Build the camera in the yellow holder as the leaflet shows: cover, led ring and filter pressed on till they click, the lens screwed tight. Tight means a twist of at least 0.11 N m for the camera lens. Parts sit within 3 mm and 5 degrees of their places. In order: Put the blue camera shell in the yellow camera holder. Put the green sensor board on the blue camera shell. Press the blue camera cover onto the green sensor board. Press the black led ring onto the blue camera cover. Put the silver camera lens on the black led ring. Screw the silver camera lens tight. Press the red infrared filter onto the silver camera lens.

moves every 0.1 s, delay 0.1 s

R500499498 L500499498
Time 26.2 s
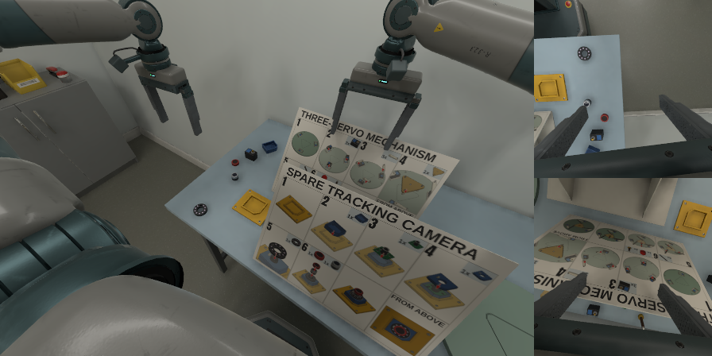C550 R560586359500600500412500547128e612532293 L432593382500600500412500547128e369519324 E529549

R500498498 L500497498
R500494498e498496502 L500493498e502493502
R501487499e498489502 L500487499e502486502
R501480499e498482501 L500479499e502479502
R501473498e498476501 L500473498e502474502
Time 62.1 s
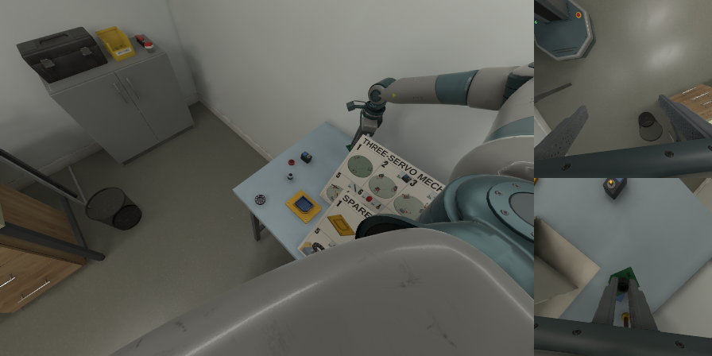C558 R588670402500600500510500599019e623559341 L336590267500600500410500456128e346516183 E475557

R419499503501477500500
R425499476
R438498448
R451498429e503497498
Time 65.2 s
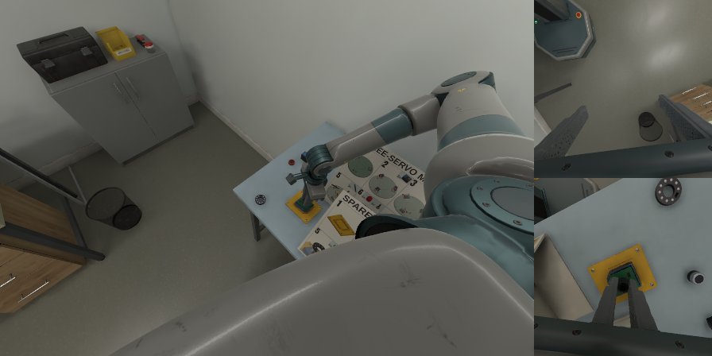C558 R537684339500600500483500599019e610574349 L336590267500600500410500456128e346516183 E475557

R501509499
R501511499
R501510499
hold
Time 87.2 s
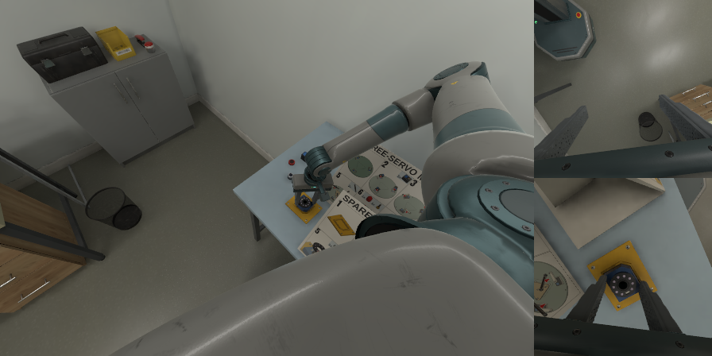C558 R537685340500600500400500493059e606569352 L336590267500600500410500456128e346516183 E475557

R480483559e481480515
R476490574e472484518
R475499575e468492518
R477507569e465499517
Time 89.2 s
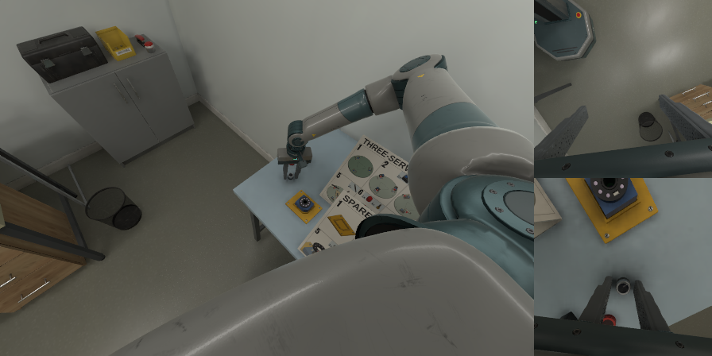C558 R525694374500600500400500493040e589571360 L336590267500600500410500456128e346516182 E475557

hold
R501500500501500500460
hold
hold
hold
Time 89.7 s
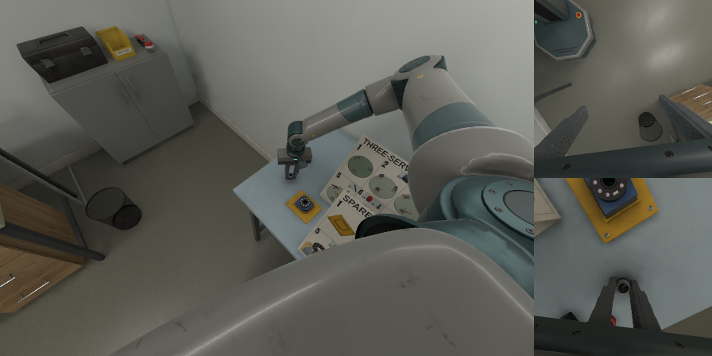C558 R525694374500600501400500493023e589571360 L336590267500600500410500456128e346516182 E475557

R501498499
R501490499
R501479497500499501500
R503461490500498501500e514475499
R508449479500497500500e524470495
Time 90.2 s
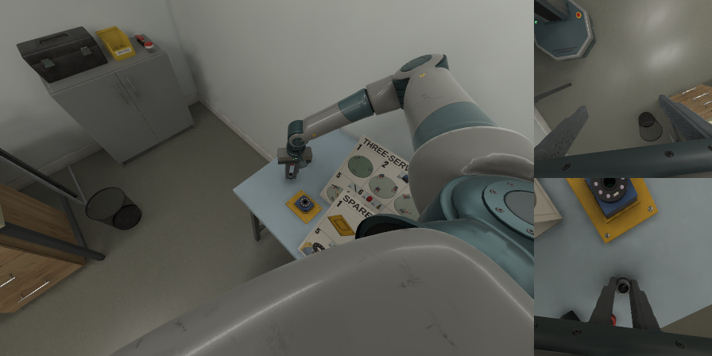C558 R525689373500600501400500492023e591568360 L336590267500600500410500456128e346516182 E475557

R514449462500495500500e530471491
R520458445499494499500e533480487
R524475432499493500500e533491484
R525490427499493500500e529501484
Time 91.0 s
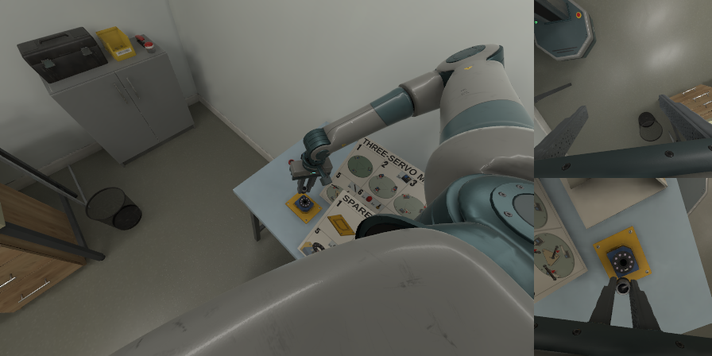C558 R536678342500600501402500482023e608566352 L336590267500600500410500456128e346516183 E475557

R504514490
hold
hold
hold
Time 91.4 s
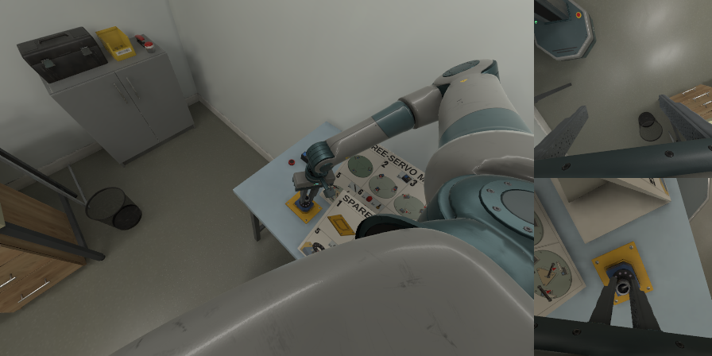C558 R537681339500600500402500482023e608569351 L336590267500600500410500456128e346516183 E475557

hold
R500501499
R500502499
R500504499
R500506500
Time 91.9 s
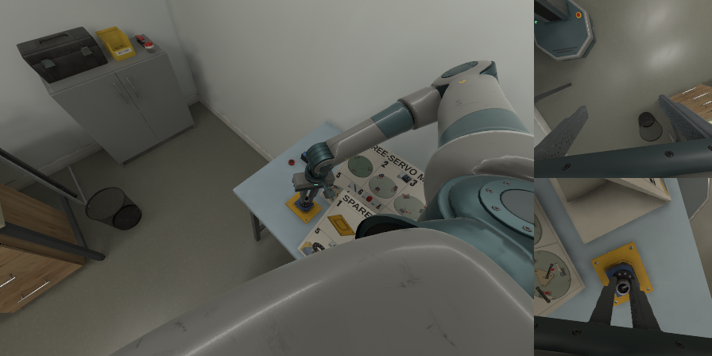C558 R537682339500600500402500482023e608569351 L336590267500600500410500456128e346516183 E475557

R501506500
hold
hold
R501501499
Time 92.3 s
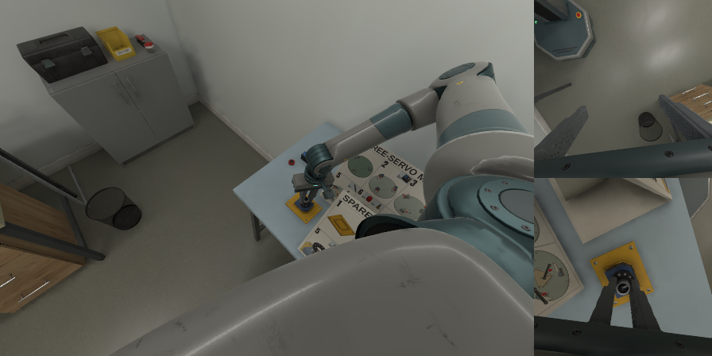C558 R537683339500600500402500482023e608570351 L336590267500600500410500456128e346516183 E475557

hold
hold
R501500500
hold
hold
hold
R501499499
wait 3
R501501499500523500500
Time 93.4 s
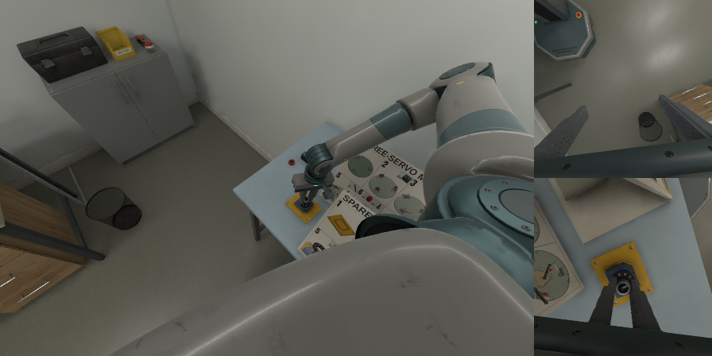C558 R537683339500600500402500482023e608570351 L336590267500600500410500456128e346516183 E475557

R501501499500546500500
R501502499500567500500e508515491
R501501499500575501500
R501501499500578501500
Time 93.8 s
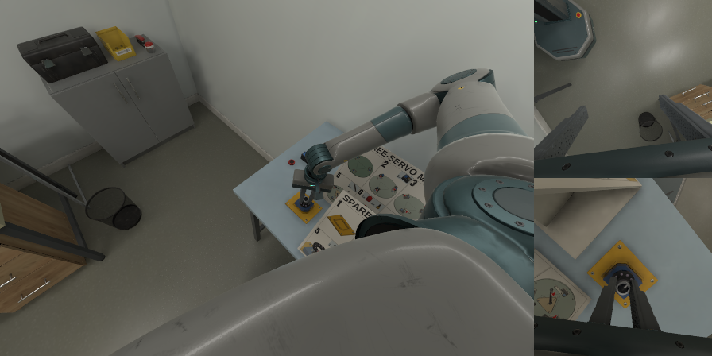C558 R537683339500600500411500546023e610574349 L336590267500600500410500456128e346516183 E475557

R501501499500579501500e508514490
R501501499500580500500
R501501499500580500500
R501501499500580500500e506514491
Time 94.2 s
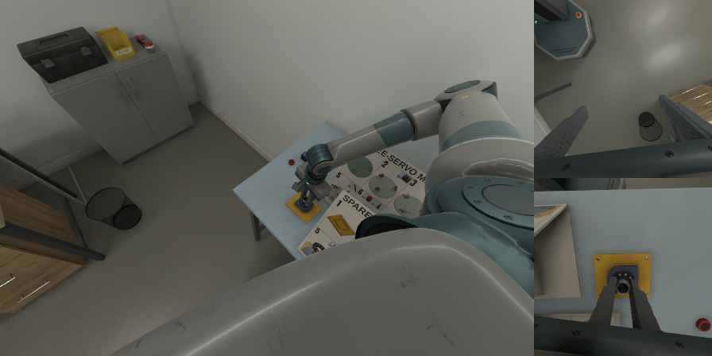C558 R537683339500600500464500593023e613578346 L336590267500600500410500456128e346516183 E475557

R501502499500580501500
R501502499500580501500
R500502499500580501500e505513491
R500502499500580501500
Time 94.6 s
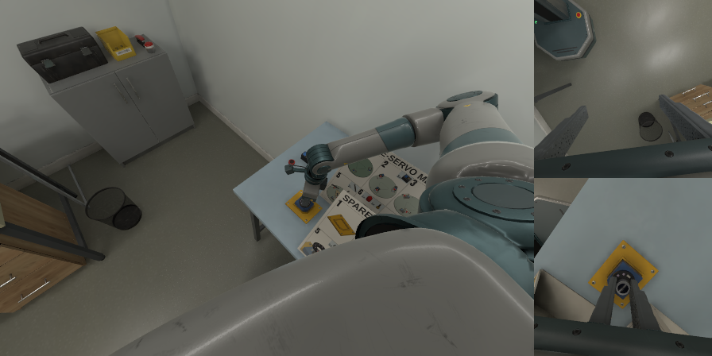C558 R537683339500600500555500583023e615582343 L336590267500600500410500456128e346516183 E475557

R500501499500580501500
R500502499500580501500e503512492
R500502499500580501500
R500502499500580501500
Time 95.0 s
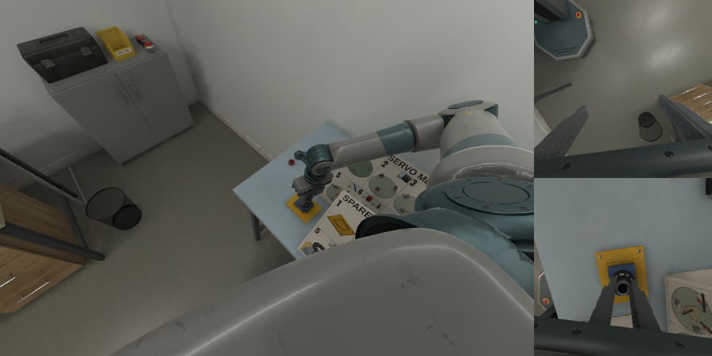C558 R537683339500600500599500514023e616585340 L336590267500600500410500456128e346516183 E475557

R500502499500576501500
R500502500500556501500
R500501500500533500500
hold
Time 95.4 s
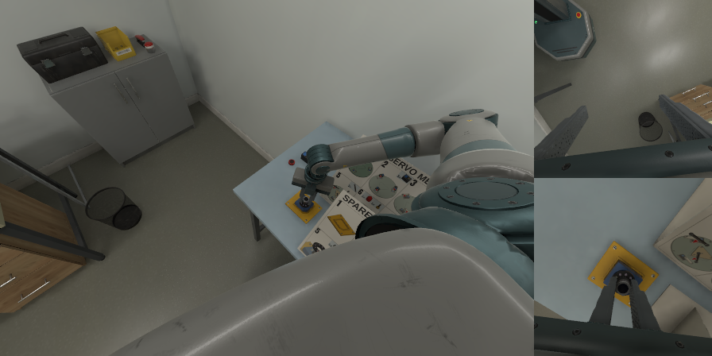C558 R537683339500600500591500458023e617589338 L336590267500600500410500456128e346516183 E475557

hold
hold
hold
R501499499
hold
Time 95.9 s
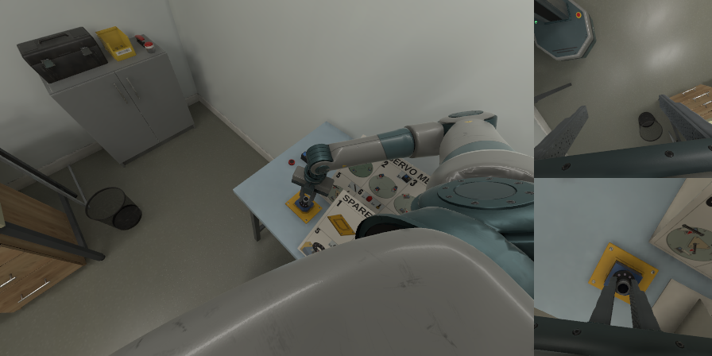C558 R537683339501600500590499455023e617589337 L336590267500600500410500456128e346516183 E475557

hold
hold
R501500500500494500511
R501501500500484500500
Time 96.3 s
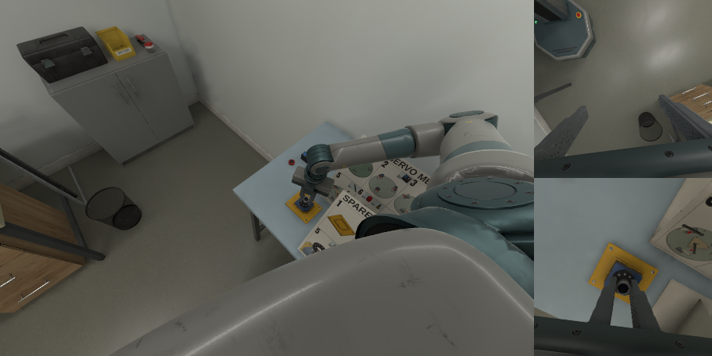C558 R537683339500600500590500456034e618589337 L336590267500600500410500456128e346516183 E475557

R500501500500465500500
R500500500500446501500
R500500499500432500500e497489509
R501499499500426500500
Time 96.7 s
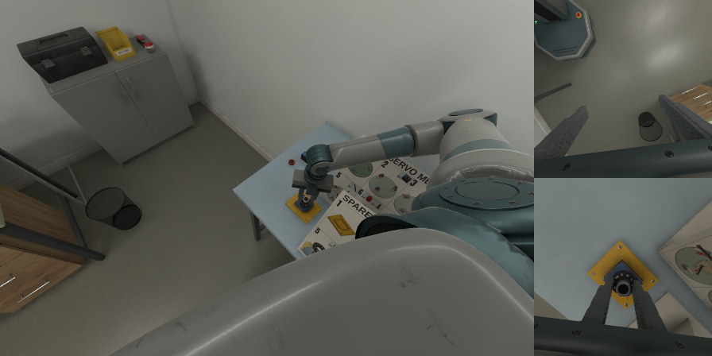C558 R537683339500600500600500501034e617587338 L336590267500600500410500456128e346516183 E475557

R501499499500424500500
R501499499500423500500
R501500500500422500500e494488510
R501500499500422500500
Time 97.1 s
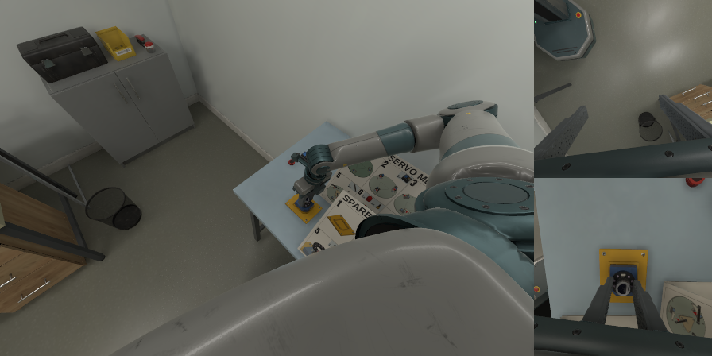C558 R537684339500600500560500580034e616584341 L336590267500600500410500456128e346516183 E475557

R501499500500422500500
R500499499500422500500e493487511
R501499499500422500500
R500499499500422500500
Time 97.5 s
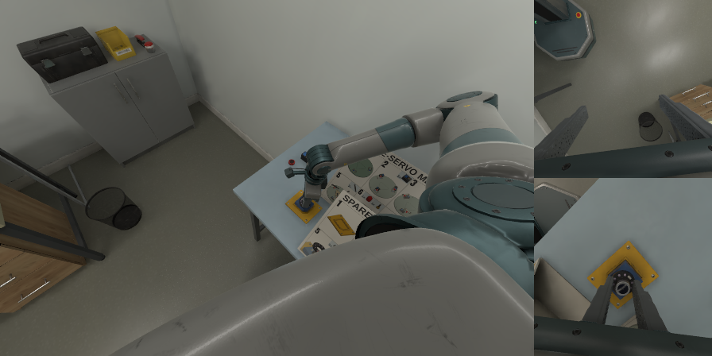C558 R537683339500600501492499600034e614580344 L336590267500600500410500456128e346516183 E475557

R501499500500422500500
R501500500500422499500e490486512
R501500499500422499500
R501500499500423499500
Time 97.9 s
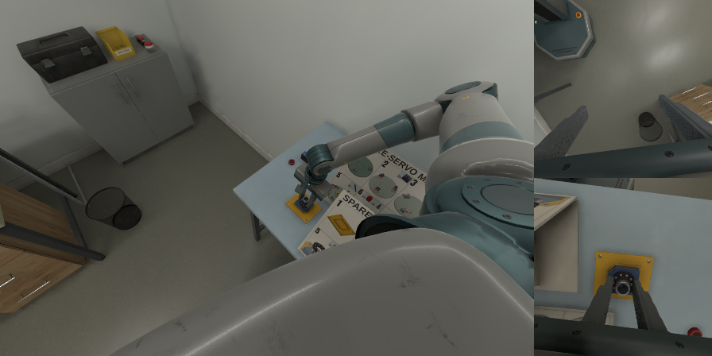C558 R537683339500600501415500552034e612576347 L336590267500600500410500456128e346516183 E475557

R501499499500423500500
R501499500500426500500e489485511
R501499500500445500500
hold
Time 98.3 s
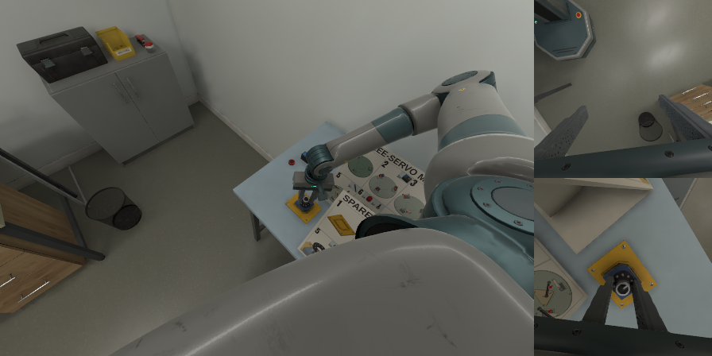C558 R537683339500600500401500483034e609572350 L336590267500600500410500456128e346516183 E475557

R501499499500486500500
hold
hold
hold
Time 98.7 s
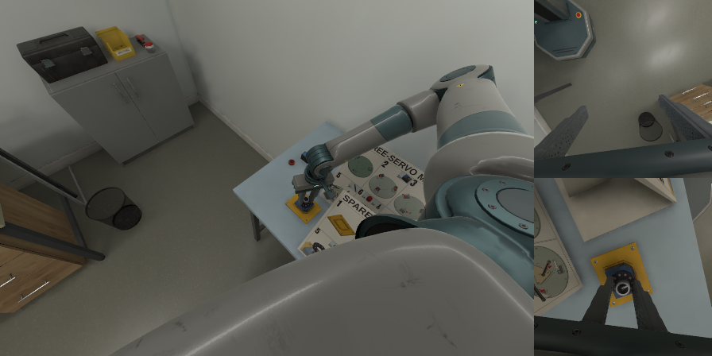C558 R537683339500600500403500476034e609571350 L336590267500600500410500456128e346516183 E475557

R501500500500507500484
R501500500500517500500
R501500500500536500500
R501500499500554500500
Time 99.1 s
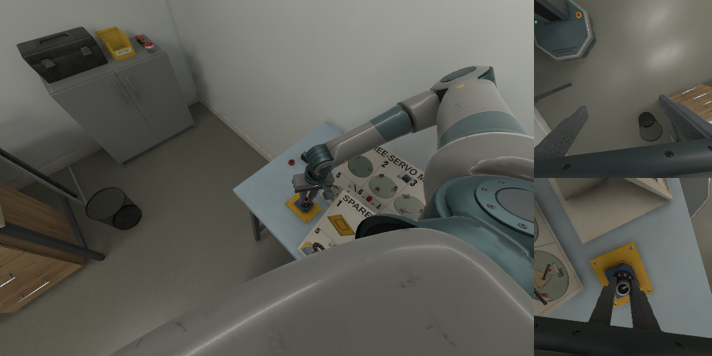C558 R537683339500600500401500490024e609572350 L336590267500600500410500456128e346516183 E475557

R501500499500568500500e506513492
R501500499500574500494
R501500500500577500500
R501500500500577500500
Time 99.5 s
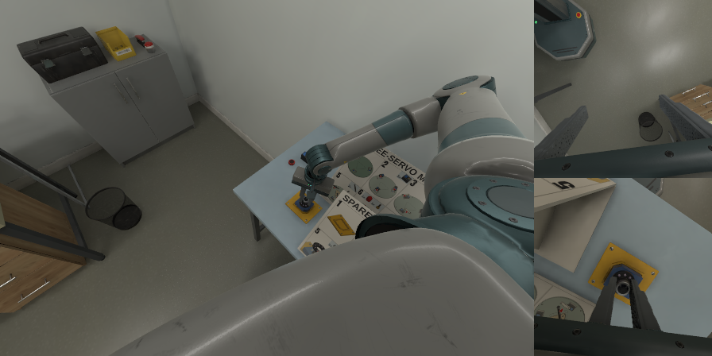C558 R537683339500600500426500568023e612576347 L336590267500600500410500456128e346516183 E475557

R501500499500578501500e506512491
R501500499500578501500
R501500499501578501500
R500500499500578500500
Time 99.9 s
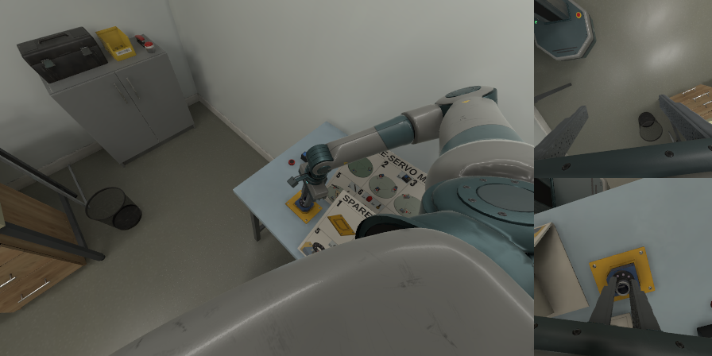C558 R537683339500600500500500600023e614580344 L336590267500600500410500456128e346516183 E475557

R500500499500578500500e504513492
R500500499500578500500
R501500499500578501500
R501500499500578501500e504511491
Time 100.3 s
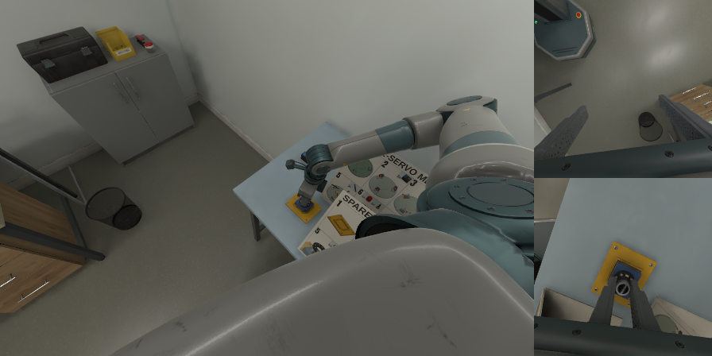C558 R537683339500600500574500568023e616584341 L336590267500600500410500456128e346516183 E475557

R501500499500578501500
R500500499500578500500
R500500500500578500500e502511493
R500500500500574500500
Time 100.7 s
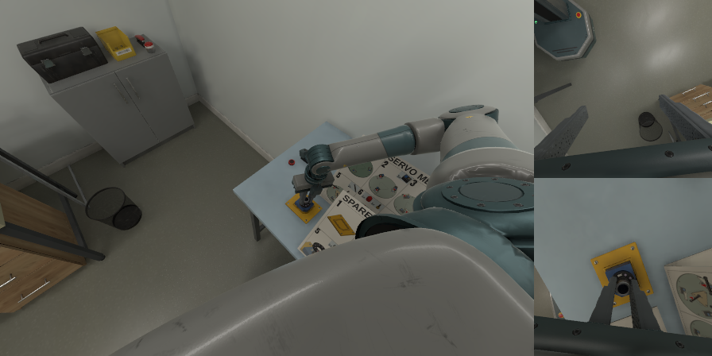C558 R537684339500600500600500502023e617588338 L336590267500600500410500456128e346516183 E475557

R500500500500555500500
hold
hold
hold
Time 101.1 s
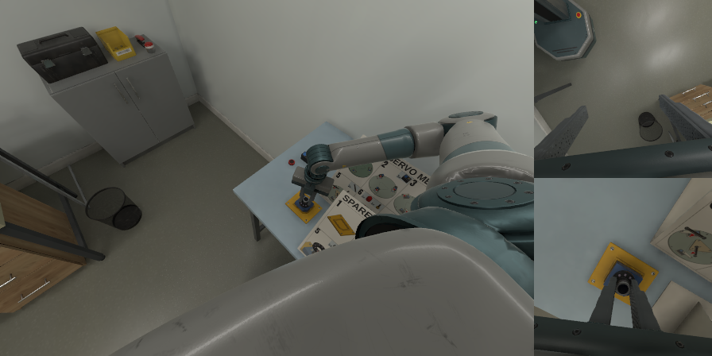C558 R537684339500600500590500456023e617589337 L336590267500600500410500456128e346516183 E475557

hold
R501500499
R501500499501499501511
R501500499501494501500
R501500499500484500500
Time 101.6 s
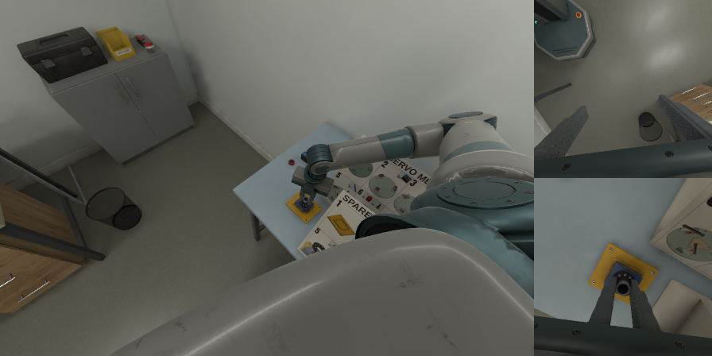C558 R537684339500600500590500456034e618589337 L336590267500600500410500456128e346516183 E475557

R501500499500465500500
R500499500500447500500e496492508
R500499500500433500500
R501499500500426500500
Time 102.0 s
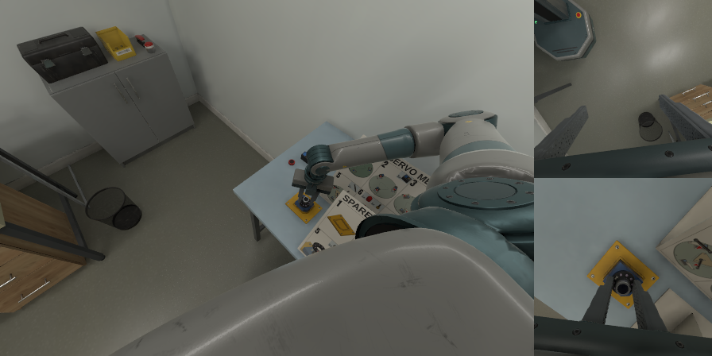C558 R537684339500600500600500491034e617588338 L336590267500600500410500456128e346516183 E475557

R501499499500423500500e496487510
R501499499500422500500
R501499499500422500500
R501500499500422500500e494488510
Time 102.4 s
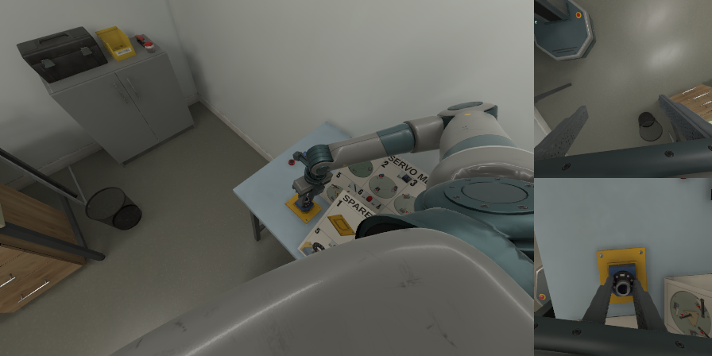C558 R537684339500600500575500566034e616584341 L336590267500600500410500456128e346516183 E475557

R501500499500422500500
R501500499500422500500
R501499500500423500500e491487511
R500499500500423500500
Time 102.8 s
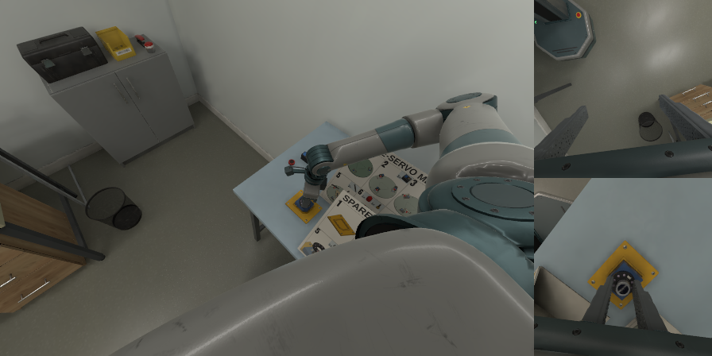C558 R537684339500600500502500600034e614580344 L336590267500600500410500456128e346516183 E475557

R501499500500422500500
R501499499500422500500
R501499499500422499500e491487511
R501499499500422499500
